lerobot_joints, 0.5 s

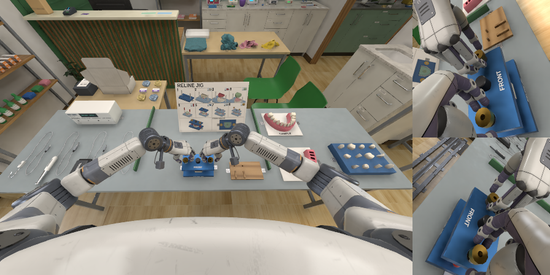R joints 37 32 -61 104 65 -64 -32, 430 -23 97, 0 -2 -100, 6 100 -2, 35, tips 15 22 124, 23 72 126, 7 72 125, -10 41 66, -21 39 60. L joints 28 43 -52 111 64 -60 -26, 429 105 97, -1 1 -100, -28 96 1, 35, tips 15 -22 125, 24 -72 126, 6 -72 125, -10 -40 66, -21 -39 59. Torso joints 871. Base. Head 0 54. Camera 123 0 713, 58 0 -81, 0 -100 0
{"right_j1.pos": 37.1, "right_j2.pos": 31.7, "right_j3.pos": -61.1, "right_j4.pos": 103.6, "right_j5.pos": 65.2, "right_j6.pos": -63.5, "right_j7.pos": -31.7, "right_grip.pos": 37, "right_thumb_x.pos": 15.0, "right_thumb_y.pos": 21.6, "right_thumb_z.pos": 124.1, "right_index_x.pos": 23.4, "right_index_y.pos": 71.5, "right_index_z.pos": 125.7, "right_middle_x.pos": 6.6, "right_middle_y.pos": 71.9, "right_middle_z.pos": 125.2, "right_ring_x.pos": -10.1, "right_ring_y.pos": 40.5, "right_ring_z.pos": 65.6, "right_little_x.pos": -21.3, "right_little_y.pos": 38.7, "right_little_z.pos": 59.5, "left_j1.pos": 28.3, "left_j2.pos": 43.5, "left_j3.pos": -52.1, "left_j4.pos": 110.7, "left_j5.pos": 63.8, "left_j6.pos": -59.8, "left_j7.pos": -26.3, "left_grip.pos": 37, "left_thumb_x.pos": 15.3, "left_thumb_y.pos": -21.6, "left_thumb_z.pos": 124.5, "left_index_x.pos": 24.0, "left_index_y.pos": -72.1, "left_index_z.pos": 125.9, "left_middle_x.pos": 5.9, "left_middle_y.pos": -72.0, "left_middle_z.pos": 125.5, "left_ring_x.pos": -9.8, "left_ring_y.pos": -40.2, "left_ring_z.pos": 65.8, "left_little_x.pos": -20.9, "left_little_y.pos": -38.6, "left_little_z.pos": 59.0, "t1.pos": 871.4, "forward.pos": 0.0, "left.pos": 0.0, "turn_left.pos": 0.0, "pan.pos": 0.1, "tilt.pos": 54.3}

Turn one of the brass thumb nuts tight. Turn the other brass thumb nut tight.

{"right_j1.pos": 51.2, "right_j2.pos": 18.1, "right_j3.pos": -69.3, "right_j4.pos": 79.1, "right_j5.pos": 90.0, "right_j6.pos": -92.2, "right_j7.pos": -94.8, "right_grip.pos": 30, "right_thumb_x.pos": 15.0, "right_thumb_y.pos": 25.6, "right_thumb_z.pos": 124.2, "right_index_x.pos": 23.3, "right_index_y.pos": 65.4, "right_index_z.pos": 125.7, "right_middle_x.pos": 6.6, "right_middle_y.pos": 66.9, "right_middle_z.pos": 125.2, "right_ring_x.pos": -10.1, "right_ring_y.pos": 40.6, "right_ring_z.pos": 65.0, "right_little_x.pos": -21.0, "right_little_y.pos": 38.8, "right_little_z.pos": 59.6, "left_j1.pos": 8.4, "left_j2.pos": 28.2, "left_j3.pos": -41.5, "left_j4.pos": 123.2, "left_j5.pos": 4.5, "left_j6.pos": -79.5, "left_j7.pos": 39.0, "left_grip.pos": 29, "left_thumb_x.pos": 15.3, "left_thumb_y.pos": -26.7, "left_thumb_z.pos": 124.5, "left_index_x.pos": 24.0, "left_index_y.pos": -65.1, "left_index_z.pos": 125.9, "left_middle_x.pos": 5.9, "left_middle_y.pos": -67.0, "left_middle_z.pos": 125.5, "left_ring_x.pos": -9.9, "left_ring_y.pos": -40.0, "left_ring_z.pos": 65.4, "left_little_x.pos": -20.6, "left_little_y.pos": -38.7, "left_little_z.pos": 59.1, "t1.pos": 871.1, "forward.pos": 0.0, "left.pos": -0.1, "turn_left.pos": 0.0, "pan.pos": 0.1, "tilt.pos": 54.3}
